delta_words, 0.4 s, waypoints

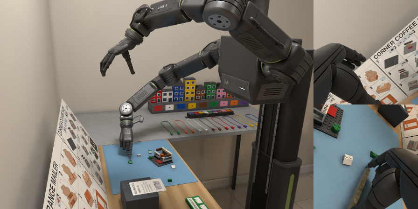R -122 597 1195, 0 100 0, 12 0 -99, 61, tips 12 -11 103, 13 89 104, 5 36 62, -8 34 55, -18 33 50. L -129 163 920, 0 100 0, 96 0 27, 81, tips 13 10 103, 18 -89 104, 3 -90 105, -11 -90 102, -24 -88 86. Base. Camera 1412, 0 29 96, 100 -1 0

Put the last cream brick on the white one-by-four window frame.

R up 1 away 1 tipaway 0 close 23t500507502i500494502m500500500r500500500l500500500 L right 0 B500500500
